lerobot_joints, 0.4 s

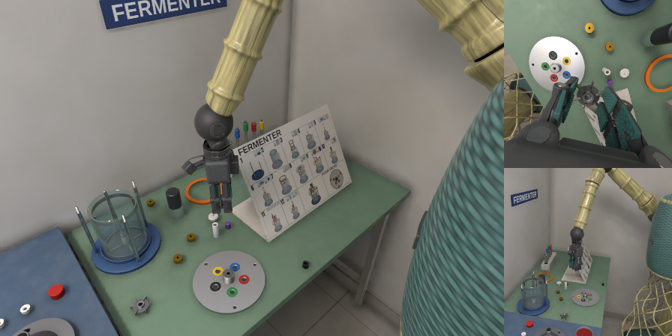R joints 130 5 20 114 -47 -26 16, 651 -90 195, 0 -1 -100, 60 -80 0, 44. Torso joints 750. Base. Camera 208 408 784, 46 -66 -59, -83 -56 -2
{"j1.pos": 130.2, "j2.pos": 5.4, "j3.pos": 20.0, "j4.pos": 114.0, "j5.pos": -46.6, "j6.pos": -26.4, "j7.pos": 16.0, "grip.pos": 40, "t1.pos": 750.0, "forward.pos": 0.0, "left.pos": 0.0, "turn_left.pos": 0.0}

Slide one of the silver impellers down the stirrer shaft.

{"j1.pos": 125.4, "j2.pos": 7.6, "j3.pos": 30.0, "j4.pos": 99.1, "j5.pos": -46.2, "j6.pos": -41.7, "j7.pos": -0.1, "grip.pos": 31, "t1.pos": 750.5, "forward.pos": 0.2, "left.pos": 0.0, "turn_left.pos": 0.0}
